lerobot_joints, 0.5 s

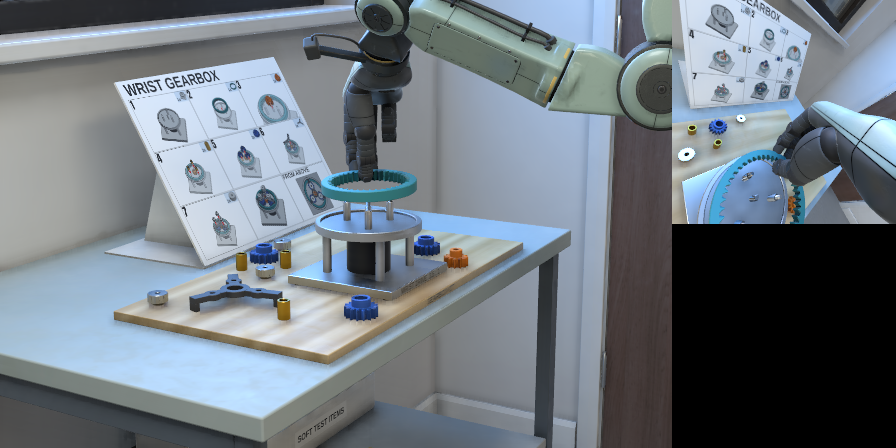R joints -24 1 112 -34 -98 61, 515 81 157, -1 1 -100, 70 -72 -1, 7, tips 19 41 149, 31 67 150, 8 67 149, -13 51 67. Torso joints 780. Camera -422 1288 451, 62 -75 -24, -78 -63 -2
{"j1.pos": -24.5, "j2.pos": 0.6, "j3.pos": 112.5, "j4.pos": -34.3, "j5.pos": -97.6, "j6.pos": 61.0, "grip.pos": 6, "thumb_x.pos": 19.4, "thumb_y.pos": 41.3, "thumb_z.pos": 148.7, "index_x.pos": 30.6, "index_y.pos": 66.9, "index_z.pos": 150.3, "middle_x.pos": 7.5, "middle_y.pos": 67.0, "middle_z.pos": 149.2, "ring_x.pos": -13.3, "ring_y.pos": 50.8, "ring_z.pos": 67.4, "t1.pos": 780.0}

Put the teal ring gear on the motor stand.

{"j1.pos": -24.5, "j2.pos": 0.8, "j3.pos": 112.0, "j4.pos": -34.0, "j5.pos": -97.8, "j6.pos": 61.3, "grip.pos": 0, "thumb_x.pos": 21.4, "thumb_y.pos": 57.4, "thumb_z.pos": 143.7, "index_x.pos": 29.1, "index_y.pos": 58.5, "index_z.pos": 147.0, "middle_x.pos": 7.2, "middle_y.pos": 60.9, "middle_z.pos": 146.5, "ring_x.pos": -13.2, "ring_y.pos": 50.9, "ring_z.pos": 67.3, "t1.pos": 780.0}
